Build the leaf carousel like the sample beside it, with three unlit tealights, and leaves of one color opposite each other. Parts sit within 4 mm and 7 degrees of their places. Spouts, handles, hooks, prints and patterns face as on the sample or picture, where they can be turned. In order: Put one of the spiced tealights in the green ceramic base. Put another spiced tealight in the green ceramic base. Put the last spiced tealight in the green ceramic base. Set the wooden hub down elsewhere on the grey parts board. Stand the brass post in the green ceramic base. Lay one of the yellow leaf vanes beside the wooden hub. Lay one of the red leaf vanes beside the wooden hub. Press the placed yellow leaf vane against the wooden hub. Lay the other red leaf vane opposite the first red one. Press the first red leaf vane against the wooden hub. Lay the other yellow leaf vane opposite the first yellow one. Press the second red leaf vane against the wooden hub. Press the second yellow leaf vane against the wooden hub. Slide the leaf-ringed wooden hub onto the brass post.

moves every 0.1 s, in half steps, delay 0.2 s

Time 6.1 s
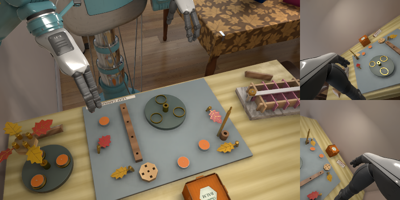C553 R459597331500600500558500418096t515488623i521606624m504606625e386587367 L522610407500600500443500582096t515512623i521394624m504394625e509617473

hold
Lm500502500
Li498500500m500519499
Li496500500m500544485
Li495500500m501556462
Li496500500m502544456
Lm502520467
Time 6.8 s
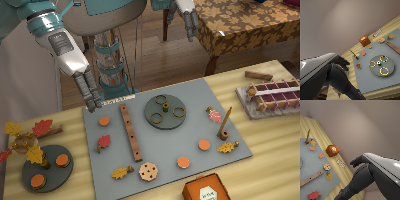C553 R459597331500600500558500418096t515488623i521606624m504606625e386587367 L522610407500600500443500582087t515512623i519395624m504425619e509617473

Lm501505485
Lm500502493
Lm500500495
Rm500498500 Lm500500496
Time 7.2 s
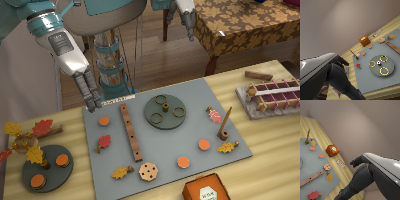C553 R459597331500600500558500418096t515488623i521606624m504606625e386587367 L522610407500600500443500582072t515512623i516395624m506456579e509617473

Ri498500500m500481499
Ri496500500m500456485
Ri495500500m501444462
Ri496500500m502456456
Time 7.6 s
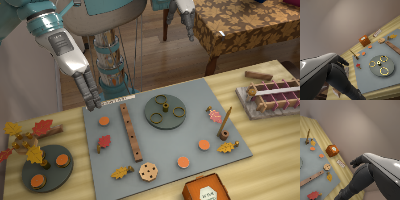C553 R459597331500600500558500418096t515488623i520606624m504596625e386587367 L522610407500600500443500582072t515512623i516395624m506456574e509617473

Rm502480467
Rm501495485
Rm501498493
Rm500500495
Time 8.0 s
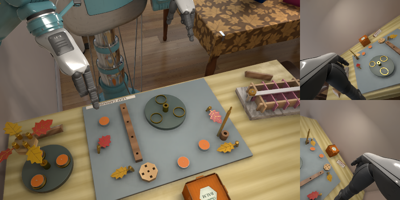C553 R459597331500600500558500418072t515488623i516605624m506544581e386587367 L522610407500600500443500582072t515512623i516395624m506456574e509617473

Rm500500496 B502502495
B507508482
B513516464
B519523449
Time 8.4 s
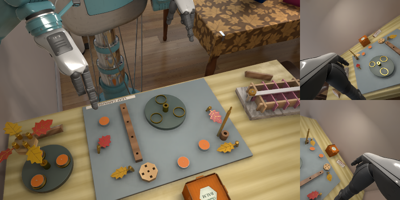C553 R458597331500600500557500418072t515488623i516605624m506544575e385587367 L522610406501600500444500583072t515512623i516395624m506456574e509617473

B523527440
B525529436
B524528439
B521524447
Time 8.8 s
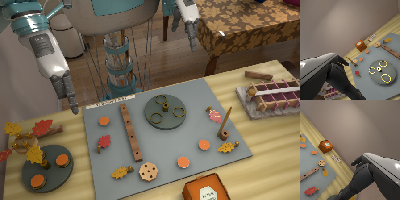C553 R449597328500600500543500410072t515488623i516605624m506544574e383587375 L524610393500600500457500591072t515512623i516395624m506456574e520617462

B515518459
B509510475
hold
hold
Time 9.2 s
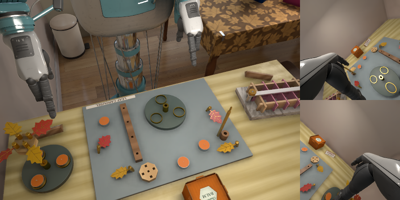C553 R441597327500600500529500404072t515488623i516605624m506544574e382587385 L524610380500600500471500596072t515512623i516395624m506456574e532617448

hold
hold
hold
hold
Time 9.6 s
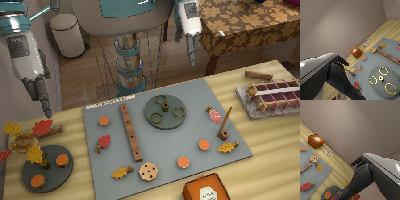C553 R439597327500600500529500404072t515488623i516605624m506544574e381587385 L523610380500600500472500596072t515512623i516395624m506456574e532617446

hold
hold
Le485504500
Le473506498
hold
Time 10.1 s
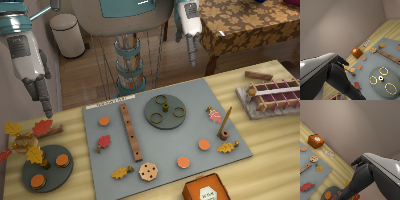C553 R440597327500600500529500404072t515488623i516605624m506544574e382587385 L524610380501600500472500596072t515512623i516395624m506456574e532617446

hold
hold
hold
hold
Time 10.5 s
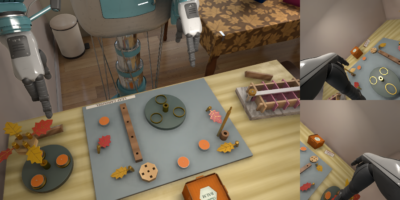C553 R440597327500600500529500404072t515488623i516605624m506544574e382587385 L524610380500600500472500596072t515512623i516395624m506456574e529618446

R510506520500488500500t500502501i499494502 L499500477t500498501i500506502
R521512541500474500500t500507501i500488501 L501498448t500493501i500512501e523484461
R531520561500454500500t500512501i500484501 L500496414t500488501i500516501e552468436
R538526573500438500500t500513501 L500496390t500487501e570450421
R540528579500428500500t500511501i500491500 L500496375t500489501i500509500e570436416
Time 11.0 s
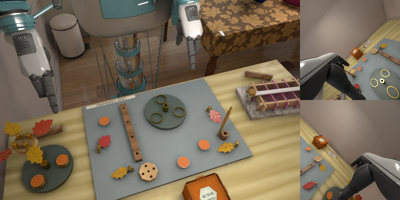C553 R442598331500600500537500407068t515489623i515600625m506544574e380588386 L524610375500600500472500596067t515511623i516400625m506456574e530616442

R537532578502424499500 L501496373e562424417
R535534572502428499500t500503498 L501498371t500497498e551414422
R532538565502438499500t500503499i499500500 L501502373t500497499i499500500e535406426
R524540549500454500500t500507500i500489499m500500499 L502504379496498501500t500493500i500511499m500500499e509414436
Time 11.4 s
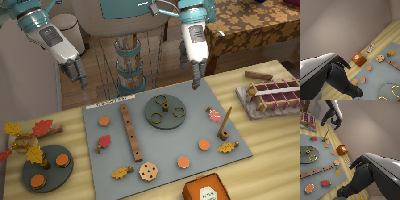C553 R450604347500600500577500436046t515504625i515586626m506544574e376591392 L524609350501600501472499596046t515496625i516414626m506456574e544603425

R514536529500470500500t500501500i500499500m500499500 L502508392t500499500i500501500m500501500e479430448
R507522512502486499500t500503500i501498500m500499500 L499514421t500497500i500502500m500501500e468454463
Ri500505500m500500501 L497516449498500501500i500495500m500500501e475472480
L499512475
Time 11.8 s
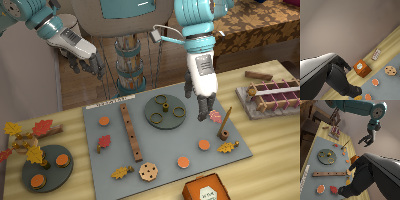C553 R455611358500600499594500466038t515508625i515579625m506544574e375593395 L524610325501600501470499596038t515492625i515421625m506456574e546585411

hold
hold
hold
hold
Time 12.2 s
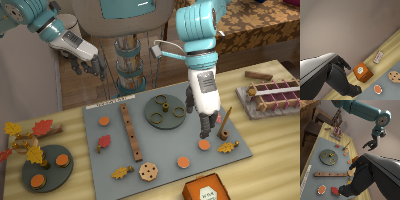C553 R455612358500600500595500468039t515510625i515584625m506544575e375594395 L524612318500600500470500595039t515490625i515416625m506457575e542581408

R500504500 L500504500
R500512500e496506500 L500512500e494518502
R500524500e492514497 L500524500e492534501
R500534500e491526493 L498536501e493548498
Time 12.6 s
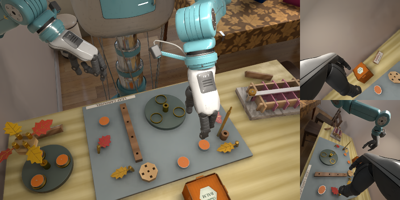C553 R455613358500600500595500468039t515510625i515584625m506544575e375594395 L524613318500600500470500596039t515490625i515416625m506457575e542581408

R500544500e491534495 L499546498e495554498
R500554500e492540497 L501556497e494560500
R499552498e492540497 L502552499e496558500
R499546498e494538496 L498546501e497556497
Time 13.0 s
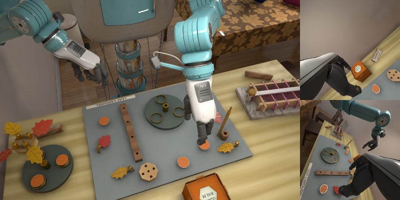C553 R455621358500600500595500468039t515510625i515584625m506544575e373599394 L524621318500600500470500596039t515490625i515416625m506457575e541590408

R500542500e495538493 L500542500e497552497
R501542502e495538493 L500544500e499552496
R500544500e495540493 L500544500e499552496
R500542500e497538493 L500540500e498552494
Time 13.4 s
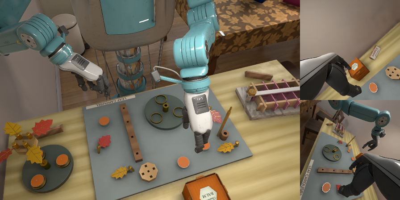C553 R455631358500600500595500468039t515510625i515584625m506544575e372607394 L524631318500600500470500596039t515490625i515416625m506457575e540602408

R500542500e497538493 L500540500e498552494
R500542500e495538493 L500542500e499552496
R500542500e495538493 L500544500e499552496
R500540500e495538493 L500542500e498552494
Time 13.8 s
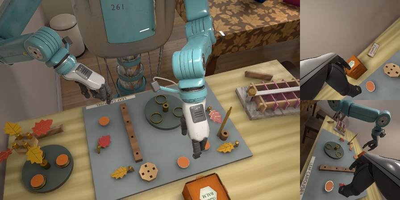C553 R455640358500600500595500468039t515510625i515584625m506544575e371615392 L524640318500600500471500596039t515490625i515416625m506457575e540614407

R500540500e496538491 L500540500e498552494
R500540500e496536491 L500540500e498552494
R500540500e494536491 L500540500e498552494
R500540500e494536491 L500540500e496554495
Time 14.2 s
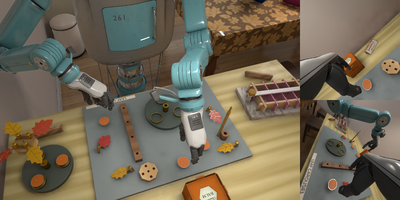C553 R455649358500600500595500468039t515510625i515584625m506544575e370623391 L524649318500600500470500596039t515490625i515416625m506457575e540625406

R500536500e494534490 L500536500e495554493
R498530501e495532487 L500528500e494550491
R498518501e496520489 L500516500e493536492
Re497506493 L501504502e492516497
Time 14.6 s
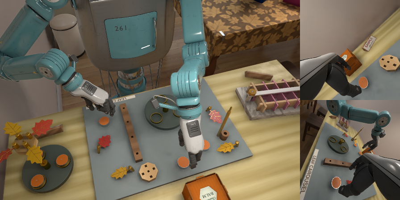C553 R455657358500600500595500468039t515510625i515584625m506544575e369631389 L524657318500600500471500596039t515490625i515416625m506457575e539636405

R500500500
hold
hold
hold
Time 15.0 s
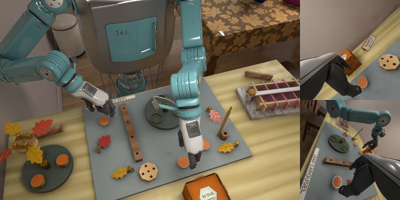C553 R455658358500600500595500468039t515510625i515584625m506544575e368633387 L524658318500600500471500596039t515490625i515416625m506457575e538641404

R500504500 L500504500
R500516500 L500516500e510502504
R500530500 L500532500e522504506
R500536500 L502538499e526506507
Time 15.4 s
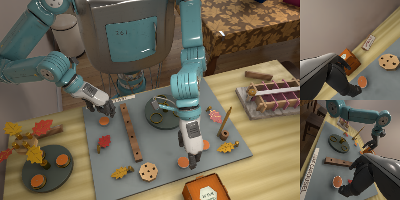C553 R455659358500600500595500468039t515510625i515584625m506544575e368633388 L524659318500600500471500596039t515490625i515416625m506457575e538641404

R500532500 L500534500e524504506
R500520500 L500520500
hold
hold
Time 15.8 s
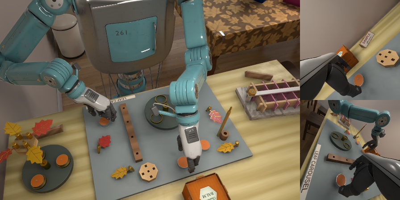C553 R455666358500600500595500468039t515510625i515584625m506544575e367635390 L524666318501600500471500596039t515490625i515416625m506457575e542642405

hold
L500514500t500495500i500505500e510500503
L500528500e519500503
L502530499i500505500e513502506
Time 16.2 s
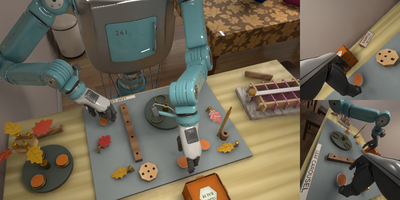C553 R455666358500600500595500468039t515510625i515584625m506544575e367635391 L524666318500600500471500596039t515490625i515416625m506457575e543642406

L502526499t500496500i500505500e504506505
L498520501t500497500i500505500
L498516501t500497500i500505500
Lt500496500i500505500
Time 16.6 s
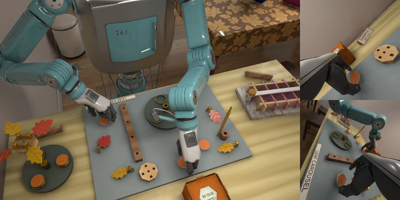C553 R455666358500600500595500468039t515510625i515584625m506544575e367635391 L525672318500600500470500596030t515485625i515423625m506457575e545642406

Lt500496500i500505500
L500500500t500496500i500505500
Lt500495500i500505500
Lt500495500i500505500
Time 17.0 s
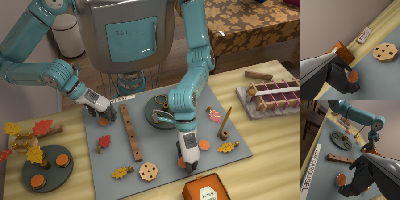C553 R455666358500600500595500468039t515510625i515584625m506544575e367635391 L524673318500600500470500596023t515481625i516428625m506457575e545643407

Lt500497499i500503499m500500499
Lt500493498i500507498m500500497
L500498500t500491498i501509498
L499480503m500500497
L494460511t500490498i501509498m500500497
L481450540t501490498m500500497
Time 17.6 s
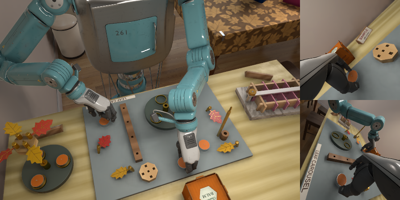C553 R455666358500600500595500468039t515510625i515584625m506544575e367635391 L524673318500600500470500596020t515479624i515431625m506456572e545643407

L465452570t501489498i501510498m500500497e527510515
L453462594m500500497e549502515
L449472604m500500497e556490510
L445484610m500500497e552482505
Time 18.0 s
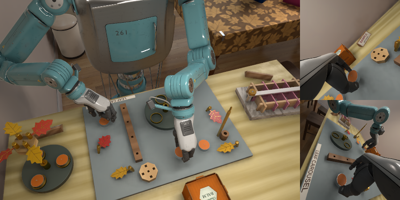C553 R455666358500600500595500468039t515510625i515584625m506544575e367635391 L520664326500600499471501596020t515478624i515431625m506456569e547644408

L445494610503500501500e544476498
L452506601m500500497e531480496
L460518585e512498502
L474530553e500512511
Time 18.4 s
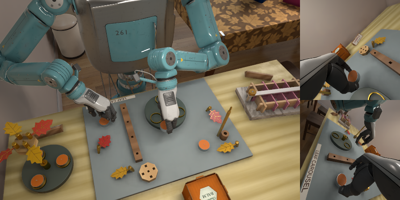C553 R455666358500600500595500468039t515510625i515584625m506544575e367635391 L509660348500600499471501596020t515478624i515431625m506456566e558641409

L487536522m500499499e499516513
L498526505
hold
hold
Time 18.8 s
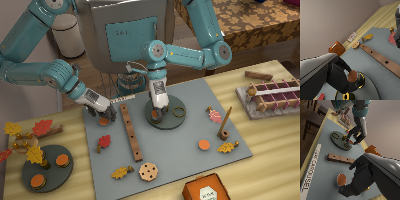C553 R455666358500600500595500468039t515510625i515584625m506544575e367635391 L503665360500600500470501596020t515478624i515431625m506456563e559642411

hold
L499502503498500501500
L500506504496500501500
L500508504
L501506502
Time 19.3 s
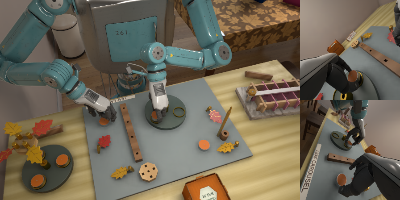C553 R455666358500600500595500468039t515510625i515584625m506544575e367635391 L503667360500600500470500596020t515478624i515431625m506455563e560643412

L500506500
L500508500
L500510500
L500508500
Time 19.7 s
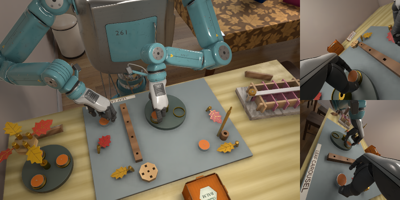C553 R455666358500600500595500468039t515510625i515584625m506544575e367635391 L503668361499600498470501596020t515478624i515431625m506455563e560644413

L500506500
hold
L500504500500500500500
hold
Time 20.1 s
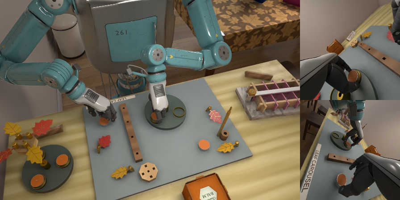C553 R455666358500600500595500468039t515510625i515584625m506544575e367635391 L503669361500600498470502595020t515478624i515431625m506455563e560644413

hold
R500514500t500505500i500495500 Lt501495499i501505499
R502528499 L500502500t500501500i500501500
R502530499i500495500 Li500499500
R500526500t500504500i500495500 Lt500501500i500498500
